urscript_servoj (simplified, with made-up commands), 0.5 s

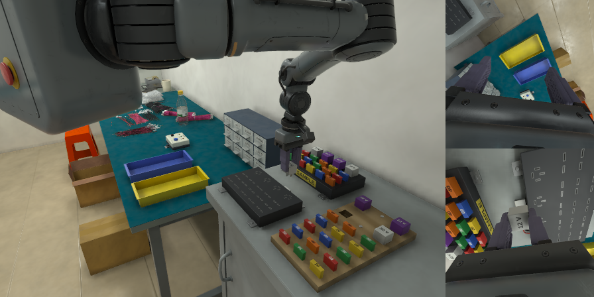R joints 88 39 -114 92 -65 -2 77, 497 -250 111, 0 -1 -100, -91 42 0, 31. L joints 149 41 -121 139 -65 36 -152, 320 184 415, 0 0 -100, -42 91 0, 94. Torso joints 724. Base. Camera -226 -577 550, 69 57 -44, 62 -78 -3
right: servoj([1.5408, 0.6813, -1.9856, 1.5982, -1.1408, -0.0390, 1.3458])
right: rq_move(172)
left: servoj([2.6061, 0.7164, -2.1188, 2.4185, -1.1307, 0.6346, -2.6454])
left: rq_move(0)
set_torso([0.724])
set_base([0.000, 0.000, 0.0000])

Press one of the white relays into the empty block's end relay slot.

right: servoj([1.4874, 0.4299, -1.9252, 1.4937, -1.1792, -0.0483, 1.4998])
right: rq_move(254)
left: servoj([2.6059, 0.7170, -2.1188, 2.4186, -1.1301, 0.6337, -2.6451])
